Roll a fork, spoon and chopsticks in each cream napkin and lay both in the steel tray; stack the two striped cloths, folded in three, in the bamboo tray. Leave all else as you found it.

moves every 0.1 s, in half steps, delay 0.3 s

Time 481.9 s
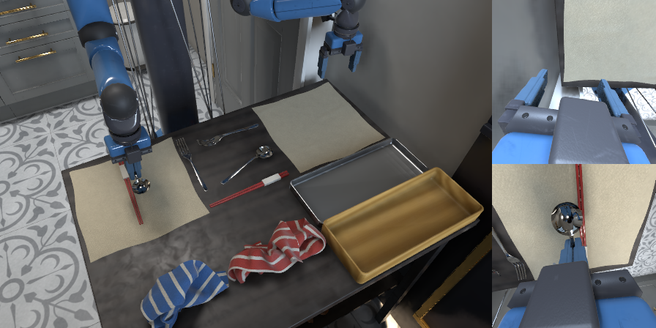C550 R431691403492600496412491453006e405637479 L572679493500600500405500470094e503638529

R499520502
R499514502
R500508500
hold
hold
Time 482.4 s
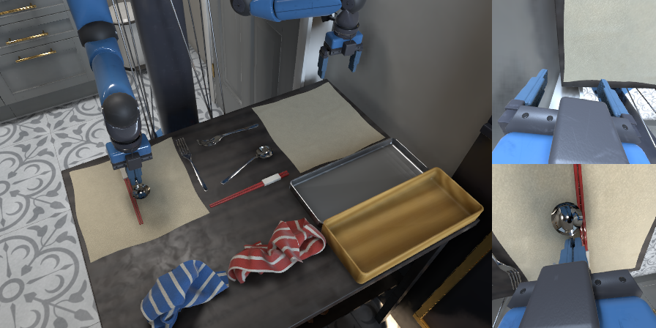C550 R430697403492600496411491455006e405637479 L572679493500600500405500470094e503638529

hold
R499498502500500500512
hold
R500500500
hold
hold
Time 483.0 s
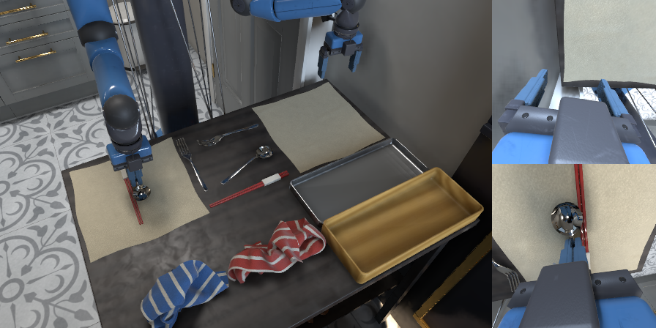C550 R430698403492600496411491455006e404637480 L572679493500600500405500470094e503638529

hold
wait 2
R501482503502500496500
R505466504504500491500
R505462503505498489500
R507466503504492491500
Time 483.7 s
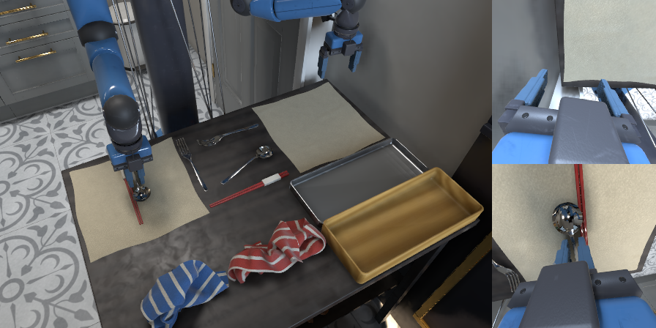C550 R430699403492600496411491455018e404637480 L572679493500600500405500470094e503638529

R509476504503484495500
R513488506502476496503
R515494507501470498500
R515496507500468500500
R515498507500466500500
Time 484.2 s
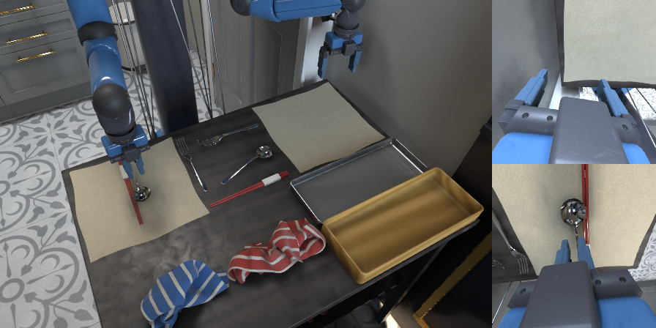C550 R432690404499600499414499449018e404637479 L572679493500600500405500470094e503638529

R515498507502466501500
R515498505502466501500
R515498505500466500500
R515498507500466500500
R515498507500466500503
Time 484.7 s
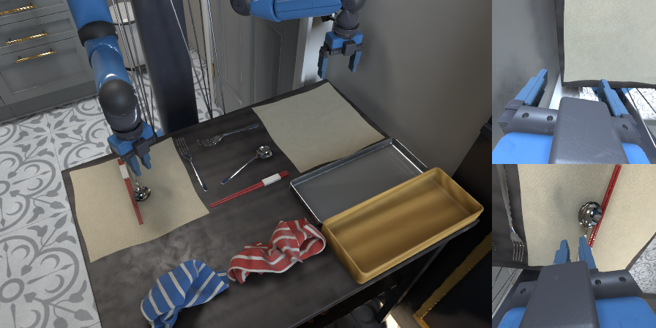C550 R435689406500600500431500427021e405637479 L572679493500600500405500470094e503638529

R515498507500466500500
R515498507500466500500
R515498505500466500500
R515496505500468500500
R515496507500468500500
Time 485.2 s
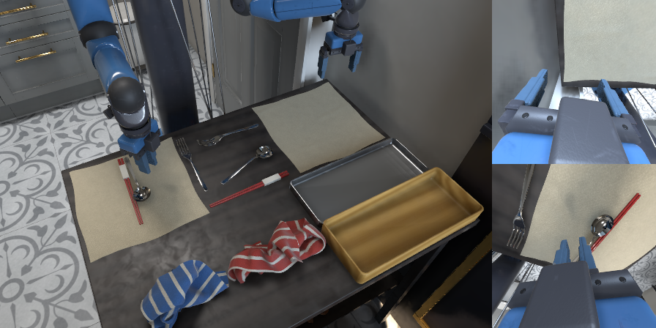C550 R440689408500600500461500408021e405637479 L572679493500600500405500470094e503638529

R515498507501466498500
R515498507501466498500
R515498505500466500503
R515498505498466499500
R515498507500466500500
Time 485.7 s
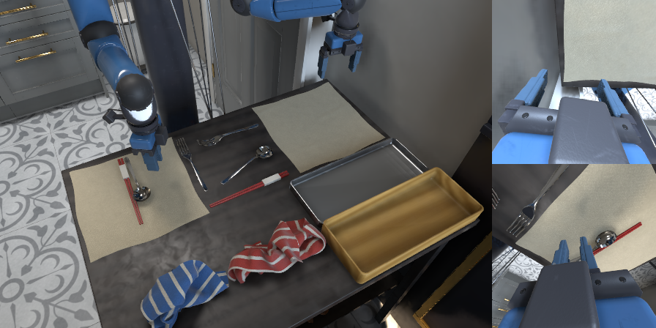C550 R444688409500600500493500400024e406637479 L572679493500600500405500470094e503638529

R515498507500466500500
R515498505500466500504
R515498507500466500500
R513498506500466500500
R511500505500468500500
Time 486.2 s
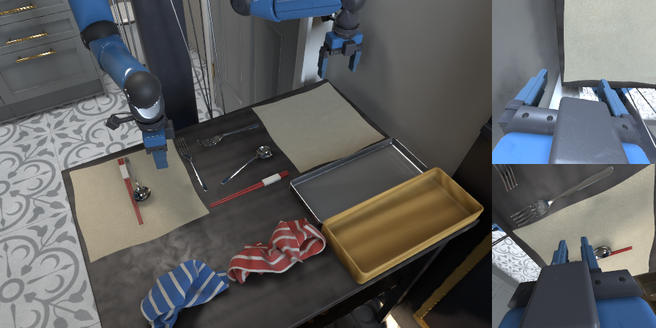C550 R448688411500600500525500403027e406637479 L572679493500600500405500470094e503638529

R513500506500468500500
R513502506500466500500
R512502503500466500500
R510502502500466500500
R511502505500466500500
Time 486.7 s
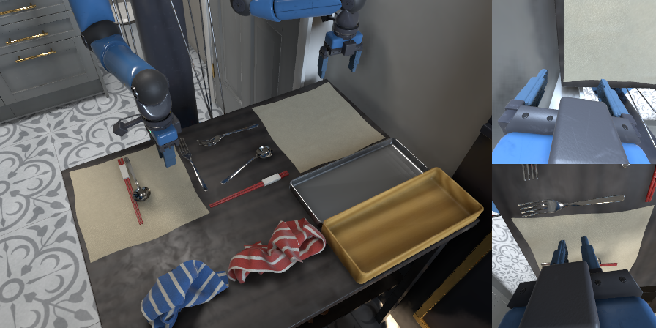C550 R452687413500600500555500416028e407637478 L572679493500600500405500470094e503638529

R511502505500466500500
R511502505501466498500
R511502505501466498500
R511502505500466500500
R511502505500466500500
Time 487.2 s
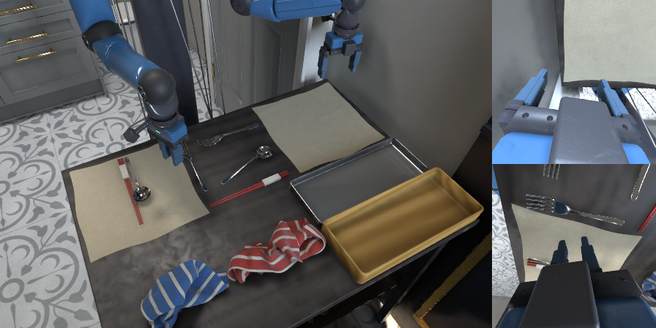C550 R455688414500600500579500439028e408637478 L572679493500600500405500470094e503638529

R511502505500468500500
R512502503500468500500
R512502503500466500500
R511502505500466500500
R511502505500466500500
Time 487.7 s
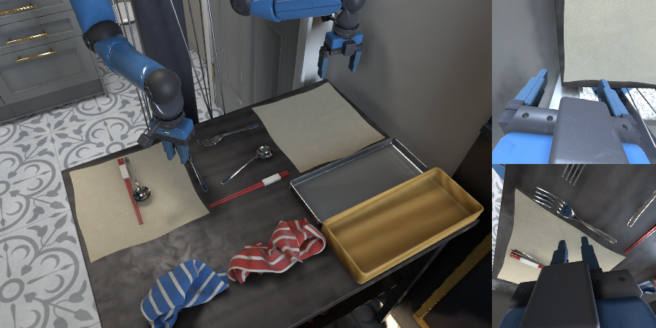C550 R458689415500600500594500467028e408637477 L572679493500600500405500470094e503638529

R511502505500466500500
R512502503500466500500
R512502503500466500500
R511502505500466500500
R511502505500466500500
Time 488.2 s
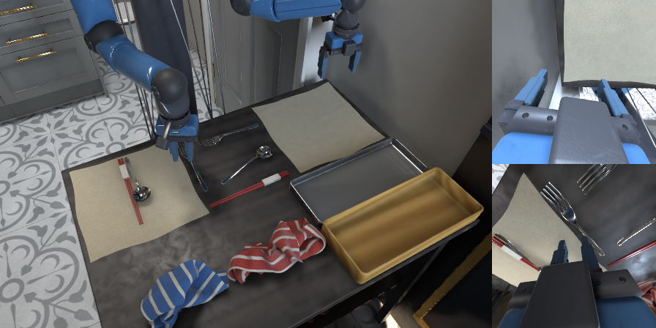C550 R461690416500600500600500499028e409637477 L572679493500600500405500470094e503638529

R511502505501468498500
R511504505501470498500
R509508504500474500500
R505514503500482500500
R502520501498490499500
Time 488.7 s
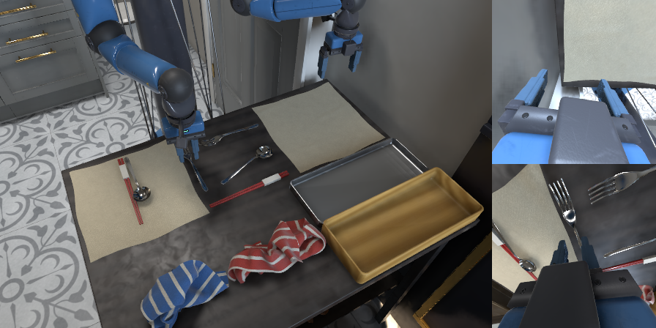C550 R464690417500600500595500531028e410637476 L572679493500600500405500470094e503638529

R502524501
R499524502500498500500
R500522500
R500520500
R500514500
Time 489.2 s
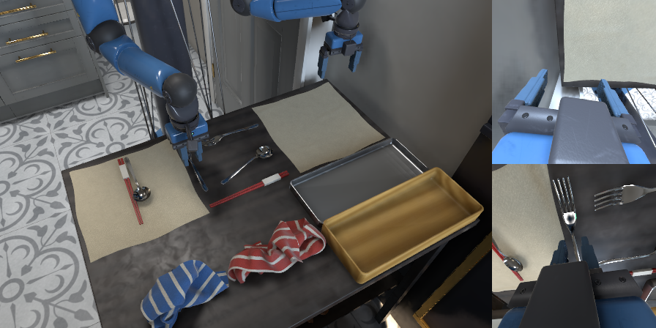C550 R466695418500600500589500545028e411637476 L572679493500600500405500470094e503638529

R500508500
hold
hold
hold
R500500500500500500497
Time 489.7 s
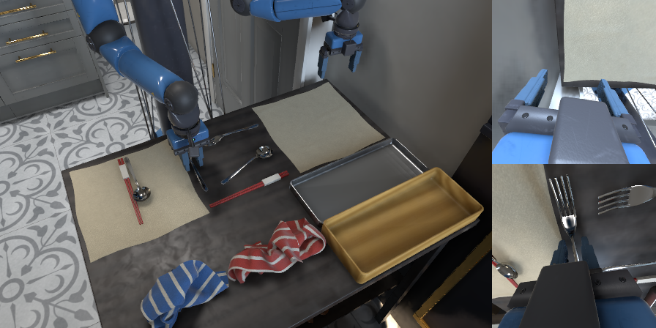C550 R466700418500600500589500546028e411637476 L572679493500600500405500470094e503638529

R500500500500500500497
hold
R500498500500500500497
R500498500500500500497
hold
R500500500500500500497
hold
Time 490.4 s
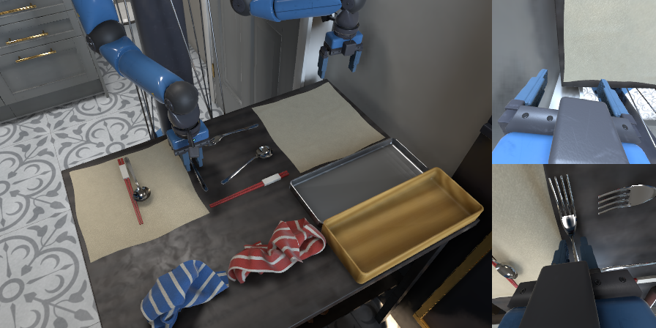C550 R466700418500600500589500546022e411637476 L572679493500600500405500470094e503638529

R500500500500500500497
hold
R500500500500500500497
hold
R499500502500500500497
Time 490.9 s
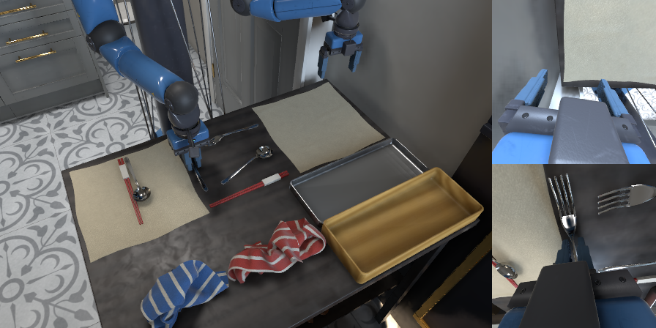C550 R466700418500600500589500546016e411637476 L572679493500600500405500470094e503638529

hold
R500500500500500500497
hold
hold
hold
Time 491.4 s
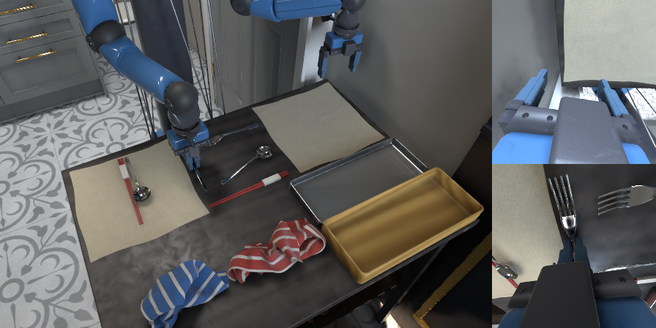C550 R466700418500600500589500546007e411637476 L572679493500600500405500470094e503638529

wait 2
R498480499
R496462498
R495460497500504500500
R494466499500508500500
R492474498500516500500
R491486496500524500500
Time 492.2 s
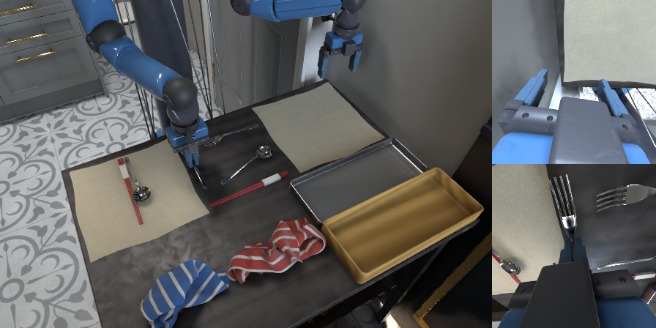C550 R465696418500600500589500546007e411637476 L572679493500600500405500470094e503638529

R489494495502530501500
R486496496502532501500
R485496495500534500500
R485496495500534500500
R486496496500534500500
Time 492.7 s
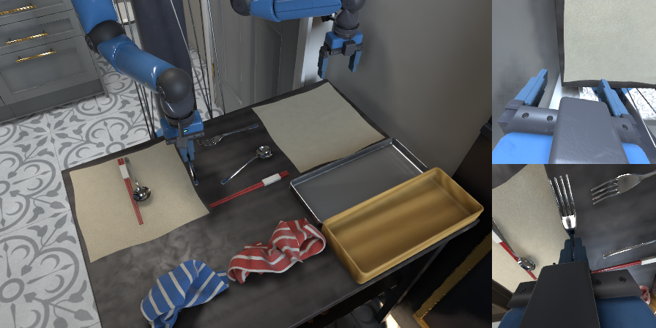C550 R463690417500600500596500529007e410637476 L572679493500600500405500470094e503638529

R487498494500534500500
R487498494499534502500
R486496496499534502500
R486496496500534500500
R485496495500534500500
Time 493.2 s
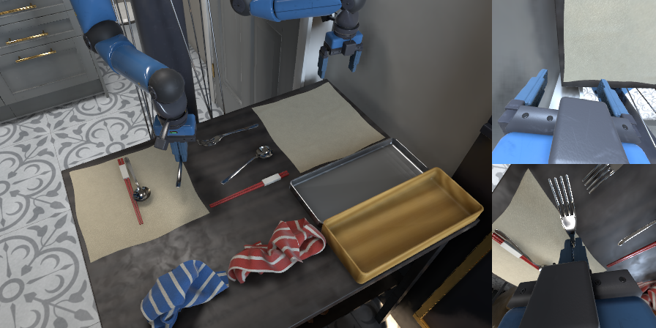C550 R459689416500600500600500497007e409637477 L572679493500600500405500470094e503638529

R485496495500534500500
R486498496500532500500
R486498496500532500500
R486498496500534500500
R486496496500534500500
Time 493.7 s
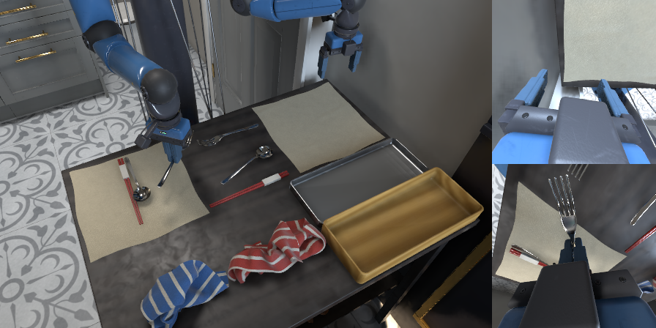C550 R455688414500600500593500464007e408637478 L572679493500600500405500470094e503638529

R486496496500534500500
R485496493500534500500
R485496493500534500500
R486496496500534500500
R486498496500534500500
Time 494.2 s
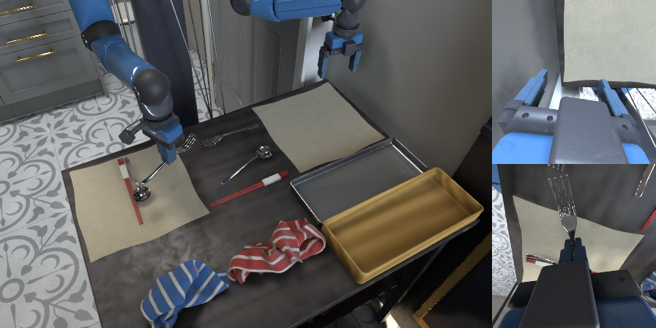C550 R452688413500600500577500437007e407637479 L572679493500600500405500470094e503638529

R487498494500534500500
R487498494500534500500
R486498496500534500500
R486500496500534500500
R486500496500532500500
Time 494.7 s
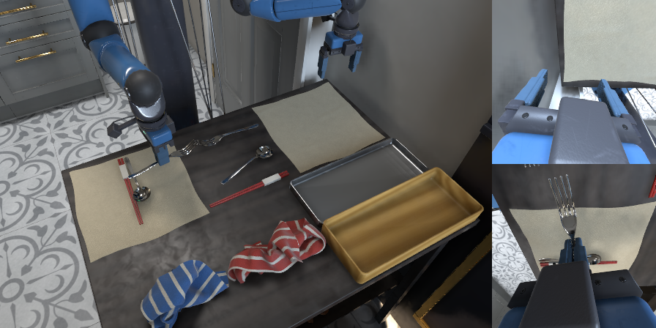C550 R448687411500600500552500415007e406637479 L572679493500600500405500470094e503638529

R486502496500532500500
R486502496500534500500
R486502496500534500500
R488500497499534502500
R488500497499534502500
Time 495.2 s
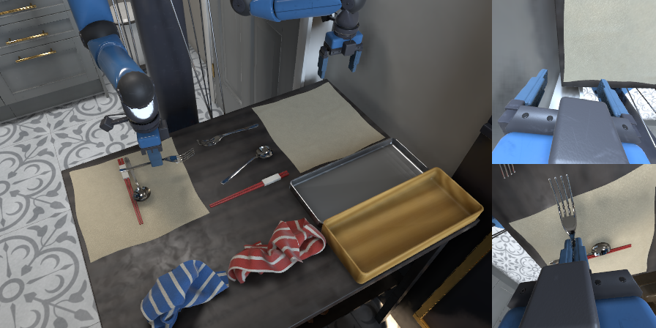C550 R444687410500600500523500403007e405637479 L572679493500600500405500470094e503638529

R486500496500534500500
R487502494500534500500
R487502494500534500500
R486500496500534500500
R486500496500534500500
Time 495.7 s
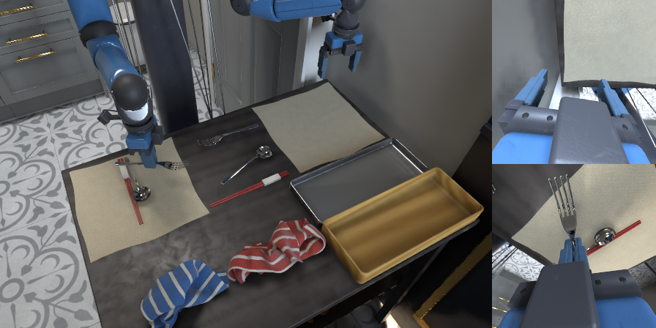C550 R441688409500600500490500401007e405637480 L572679493500600500405500470094e503638529

R486502496500534500500
R486502496500534500500
R486500496500534500500
R486500496500534500500
R488502497500534500500
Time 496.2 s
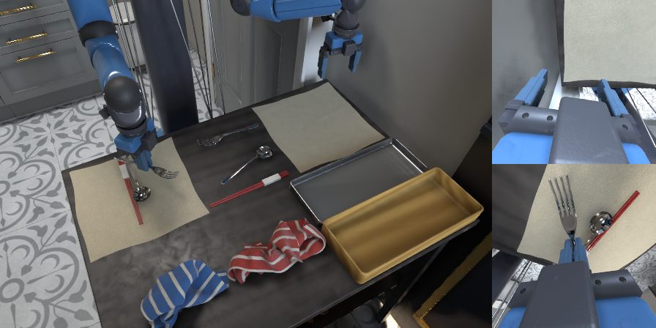C550 R437688407500600500458500409007e404637480 L572679493500600500405500470094e503638529

R489502495500534500500
R487500494500534500500
R486500496500534500500
R486502496500532500500
R488502497500530500500
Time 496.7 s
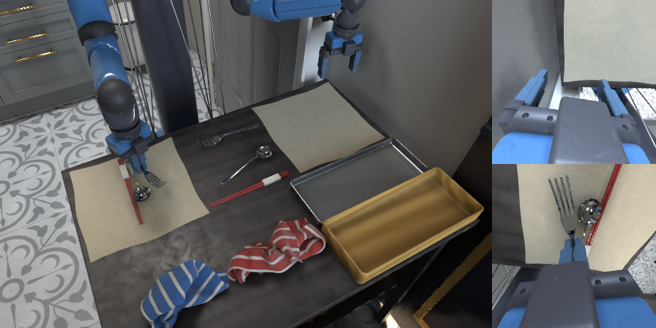C550 R433689406500600500431500428007e404637480 L572679493500600500405500470094e503638529

R489504495500526500500
R493510497500518500500
R496514498500510500500
R499516502
R499516502
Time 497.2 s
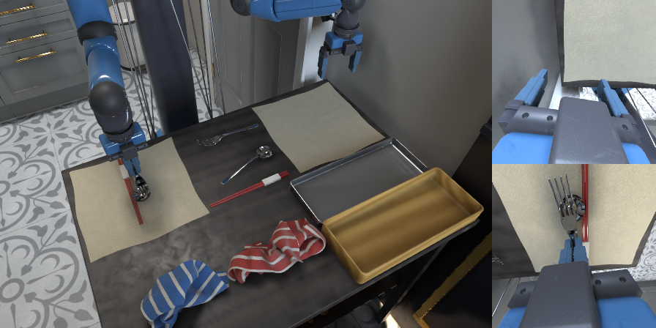C550 R430690405500600500413500451007e404637480 L572679493500600500405500470094e503638529

R500516500
R500514500
R500510500
R500506500
hold
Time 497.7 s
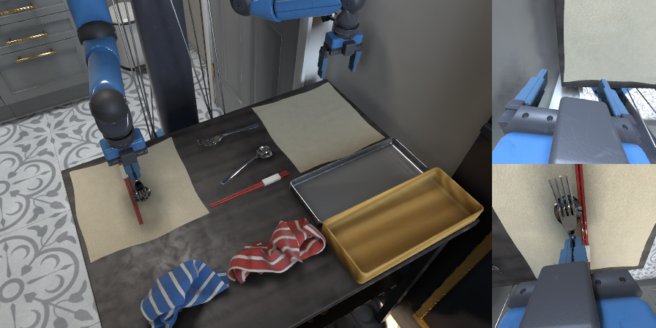C550 R430694405500600500411500455007e404637480 L572679493500600500405500470094e503638529

hold
R500498500500502500511
hold
hold
R500500500
hold
